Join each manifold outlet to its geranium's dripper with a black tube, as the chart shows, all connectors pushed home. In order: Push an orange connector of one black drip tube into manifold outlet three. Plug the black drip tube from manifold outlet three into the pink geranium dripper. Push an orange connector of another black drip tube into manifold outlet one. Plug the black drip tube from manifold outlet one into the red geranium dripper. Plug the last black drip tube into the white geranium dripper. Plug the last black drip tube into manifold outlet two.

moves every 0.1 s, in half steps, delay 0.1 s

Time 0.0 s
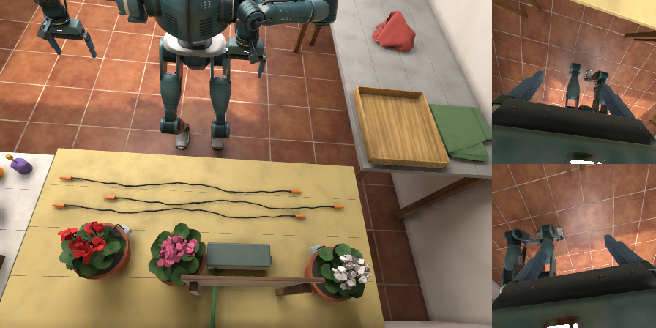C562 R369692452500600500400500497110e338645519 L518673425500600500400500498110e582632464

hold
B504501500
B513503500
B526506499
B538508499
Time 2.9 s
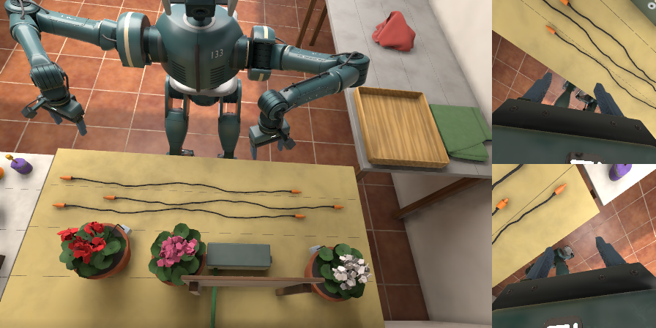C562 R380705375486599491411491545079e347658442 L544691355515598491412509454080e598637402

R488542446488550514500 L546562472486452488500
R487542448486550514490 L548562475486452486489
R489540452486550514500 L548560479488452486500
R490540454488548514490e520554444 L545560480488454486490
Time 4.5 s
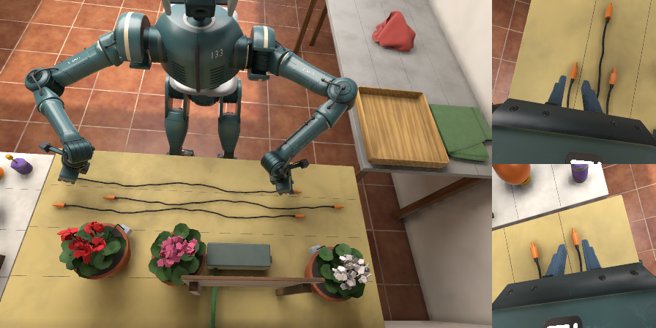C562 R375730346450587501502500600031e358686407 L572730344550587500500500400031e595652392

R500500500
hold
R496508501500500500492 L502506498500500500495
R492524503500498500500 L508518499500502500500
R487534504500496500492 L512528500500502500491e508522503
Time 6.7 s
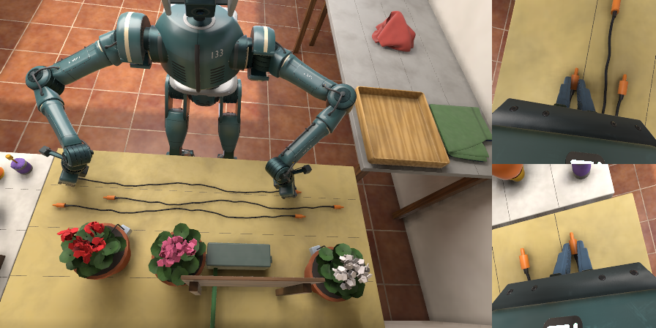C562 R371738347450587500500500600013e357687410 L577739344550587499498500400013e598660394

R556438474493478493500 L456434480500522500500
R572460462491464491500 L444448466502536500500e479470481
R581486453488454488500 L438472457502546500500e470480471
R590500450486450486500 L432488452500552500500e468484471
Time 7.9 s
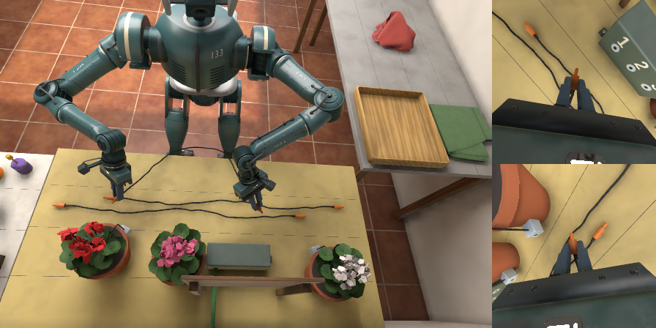C562 R426725326498587450425531558013e366690397 L536723321529587459418500443013e582652381

R613488490486448486500 L411496475500554500500
R614486494486450486500 L409498475500552502500e464500481
R608490495488452486500 L413502473500548502500
R585508486490460488500 L434516468500538500500
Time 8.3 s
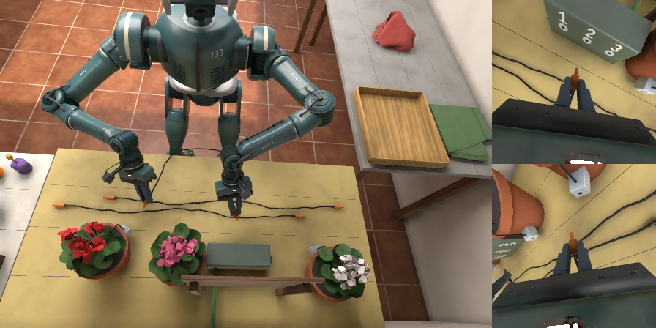C562 R450722324527580447413544522013e372693392 L516722315511587451402500479013e574651376

R558526476493472493500 L455532463500526500500
R530536472497486495500 L477536464500514500500
R508532473 L494530471
R498520484 L500518484
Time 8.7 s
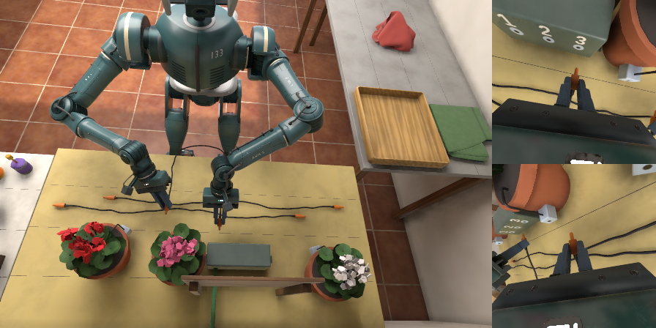C562 R464727319543575450413550500013e379697389 L505728307500587450400500501013e566657372

hold
hold
hold
hold
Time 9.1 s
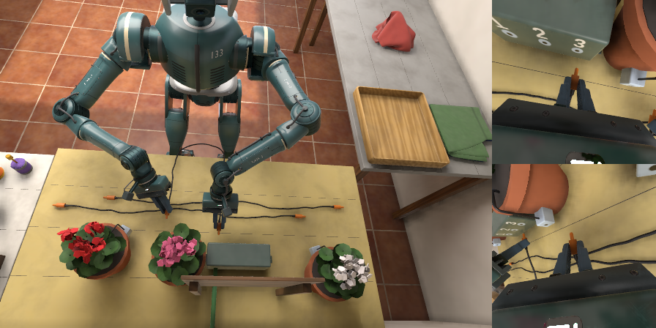C562 R464729318543575450413550500013e379698389 L505730306500587450400500501013e566658371

hold
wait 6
L504502486
L508502473
L508502471
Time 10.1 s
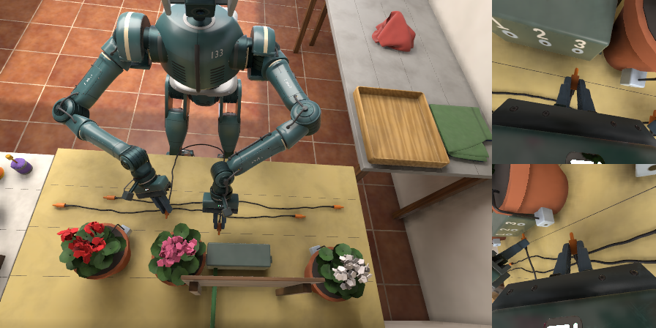C562 R464729318543575450413550500013e379698389 L506730305500587450400500500013e566658371

L505500477
L503500482
L500500486
L500500488500502500500e494494499
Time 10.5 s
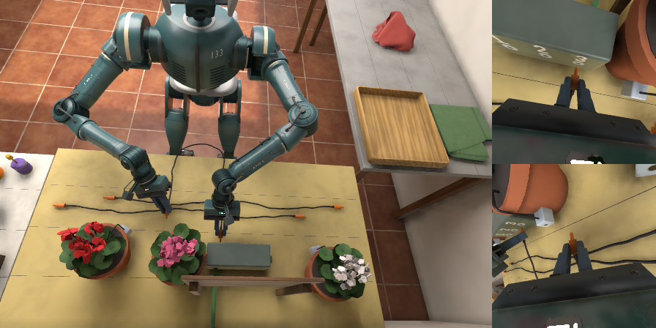C562 R464729318543575450413550500013e379698389 L507730299500587450400500500013e564660371

L499500490
L500500488
L500500488
L501500490
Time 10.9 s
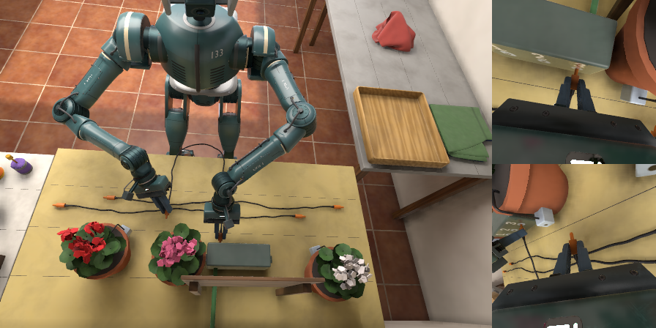C562 R464729318543575450413550500013e379697389 L507730297500587450400500501013e563659370

hold
hold
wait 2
L501500490
L500500484
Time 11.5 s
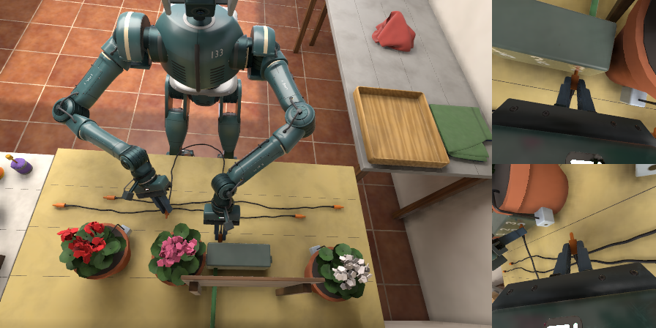C562 R464729318543575450413550500013e379697389 L507730296500587451400500501013e562660370

L501500482
L501500478
L502500474
L501500476
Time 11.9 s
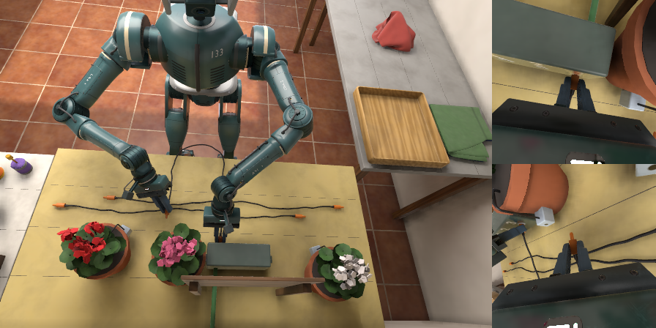C562 R464728318543575450413550500013e379697389 L507730294500587452400500501014e561660369

L501498478
hold
hold
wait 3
L500498484
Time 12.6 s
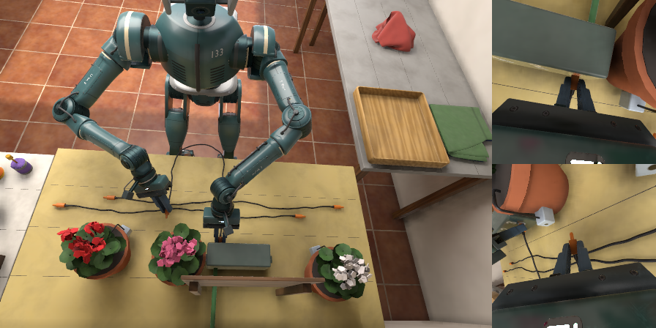C562 R464728318543575450413550500013e379697389 L507730294500588453400501501013e560661369

L501498490
L501498496
L500498502
hold
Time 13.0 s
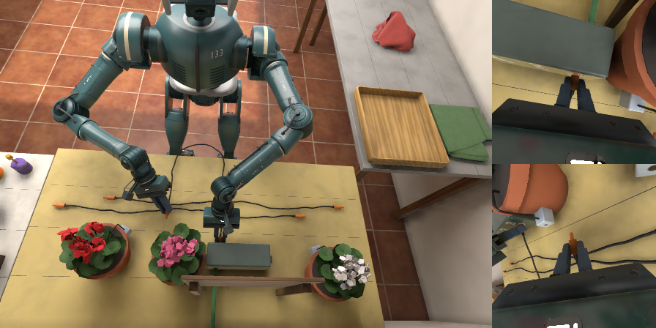C562 R464729318543575450413550500013e379697389 L507730294500587451400500501013e561660369

L500498502
hold
hold
L500498502500500500517
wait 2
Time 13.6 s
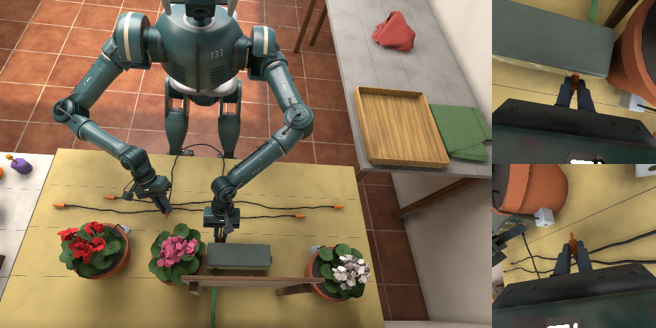C562 R464729318543575450413550500013e379697389 L507730294500587450400500501016e561660370

hold
hold
hold
L501492506
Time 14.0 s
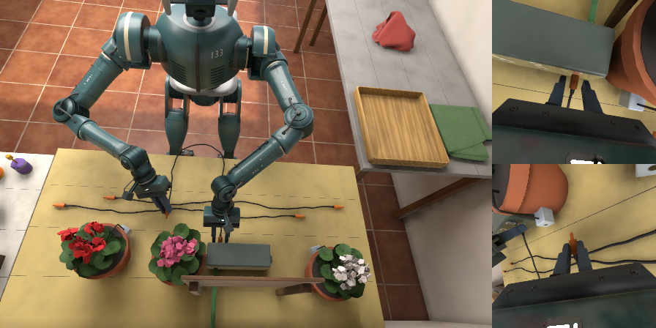C562 R464729318543575450413550500013e379697389 L507730294500587450400500501030e562660370

L500476514
L497462524499496508500
L491456533501492522500e542476518
L487462533501488535505e549486521
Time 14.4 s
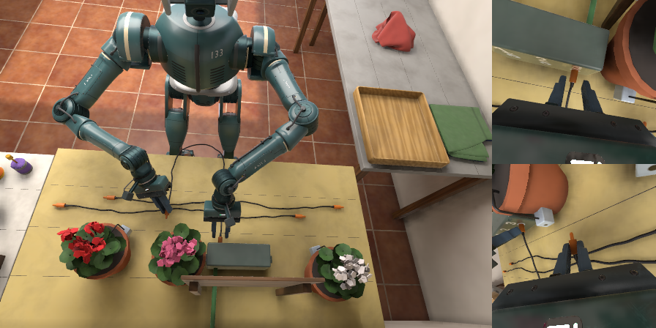C562 R464729318543575450413550500013e379697389 L506723299495586450400493498030e567656372

L482474526500486542500e549502521
L481484519501484547505
L482484516503482549500
R506498499 L484482512501482551503
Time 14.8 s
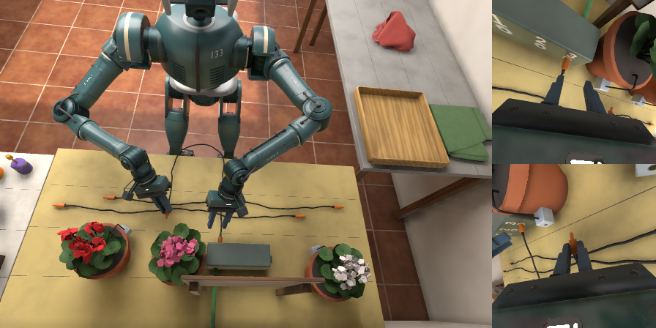C562 R464729318543575450413550500013e379698389 L503718304475582449407465488039e575657375

R519498497 L486480510501482549500
R531498494 L489478506501484549503
R533498495 L489476505501484549500
R535496495500498500500 L492476503501482549503e533524525
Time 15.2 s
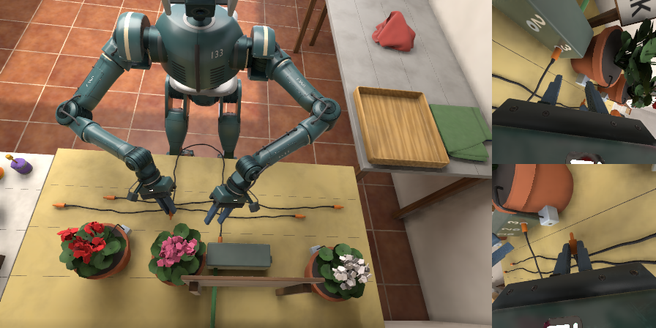C562 R468728317543575450413550500013e382698387 L500714306454570445429434477045e584664381

R535496495 L494472501501482549500
R533496493 L493476495499484546500
R535496493 L490484488500486540500
R533498495 L484496482500490528500
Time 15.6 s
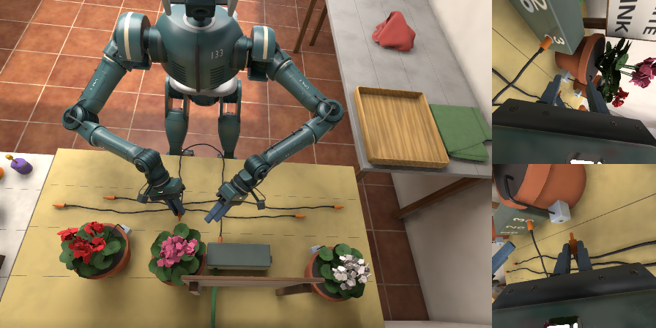C562 R476727316543575450413550500013e388698383 L498708305440551438459414469048e590670385

R531498496 L479508477
R523498495 L481514481500500502503
L489508490500500500500
hold
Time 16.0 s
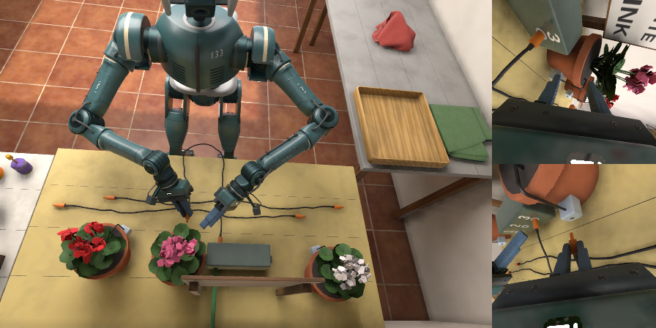C562 R481727315543575450413550500013e393699380 L494710301437546437468411467051e587675384

hold
hold
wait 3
R493506491500498500500
R489510480
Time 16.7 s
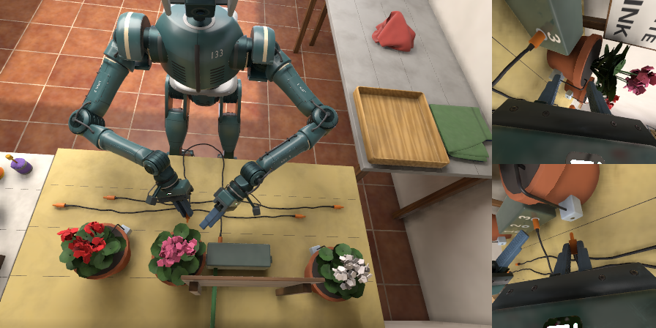C562 R481727315544575450413550499013e393699380 L494710301438546437468411467051e587676384

R489508478
R496502485 L498502500
R500498488 L491510495
R500498488 L480518487
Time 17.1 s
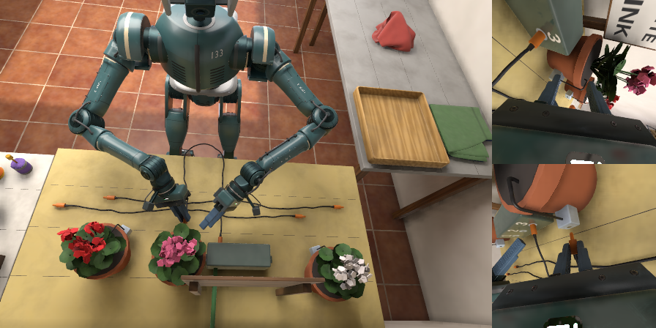C562 R480729311544575451413550499013e393698380 L494710301438546437468411467051e587676384

R500500488 L474522482
R499502490 L472520482
R500500488 L476514482
R500500488 L482506483e480496487
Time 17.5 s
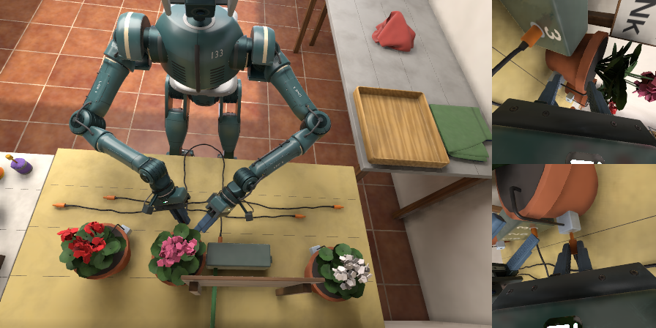C562 R480729308544575451413550499013e394698379 L489714297438546437468411467051e582679380

R501500492 L488508486
L490512488
R499500496 L493520493
L499520496
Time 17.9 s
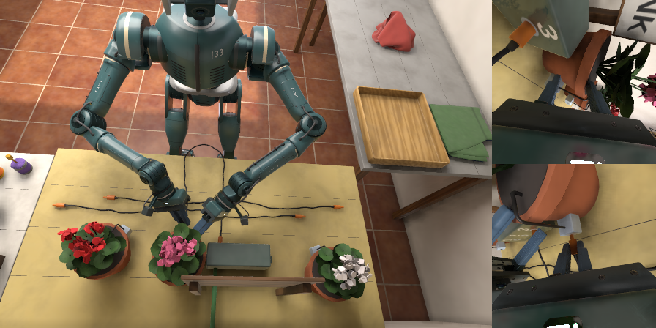C562 R480728307544575451413550499013e395697378 L486716295437545437468411468051e577679378

hold
L502520500
hold
hold
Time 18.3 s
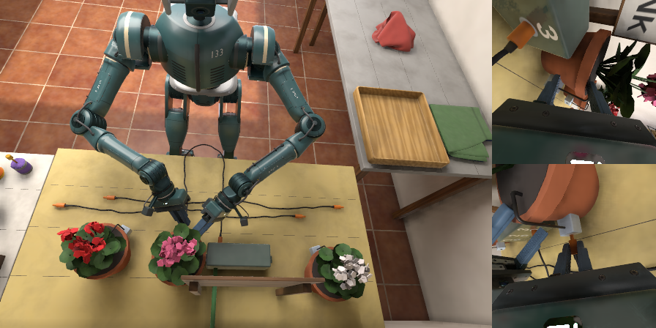C562 R480728307544575451413550499013e395697378 L486716294437543436469410469052e577680378

R499500490 L502520502
R498500484 L501522504
R499500482 L501522506
R499500482 L501522508
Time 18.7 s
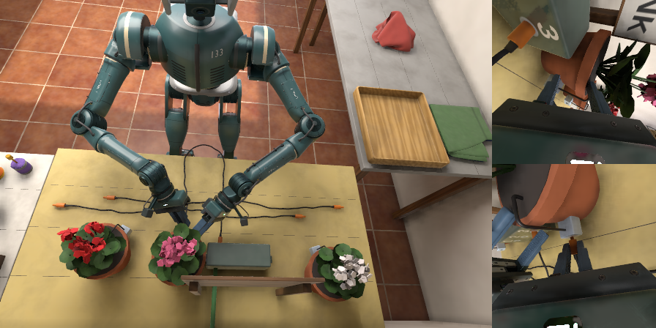C562 R480728306544575451413550499013e396697378 L486716294437543436470410469053e577681378

R499500478
R500500474
hold
R499500482
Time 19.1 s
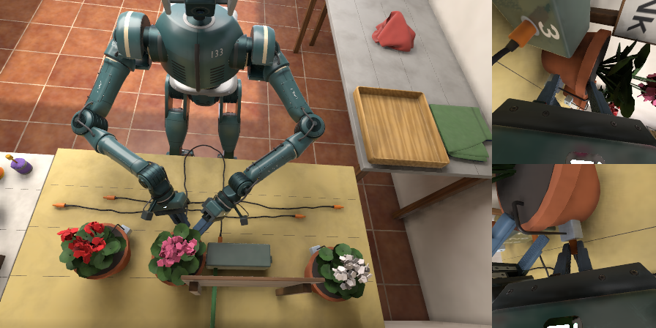C562 R480728305544576452413550499013e397697377 L486716295437543435470410469053e577681378

hold
L501522506
hold
R500500488 L501522504
R499500492
R500500498 L502522502
R500500502 L502522500
R499500504
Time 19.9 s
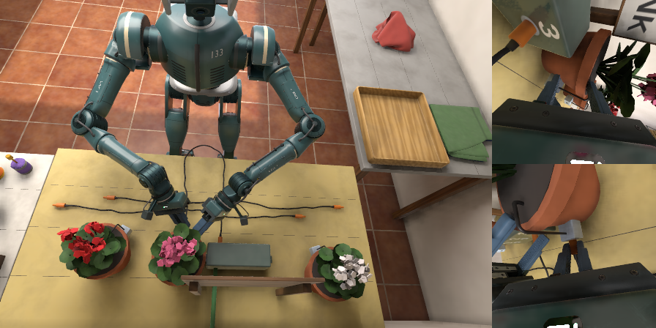C562 R480728305544575451413550499013e396697377 L486716295437543436470410469053e578681378

hold
L502522500505500495500
hold
hold
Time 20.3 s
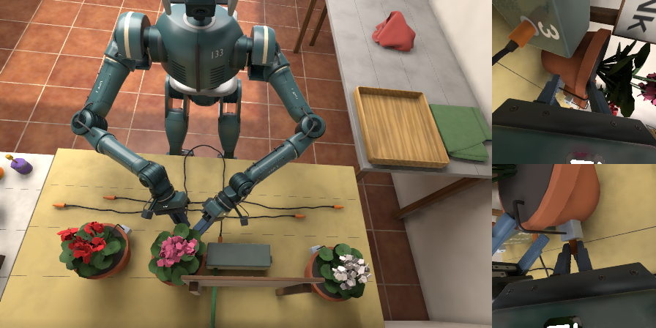C562 R480728305544575450413550499013e396697378 L486716295436543436470410470053e578681378

R499500504500500500517
hold
hold
hold
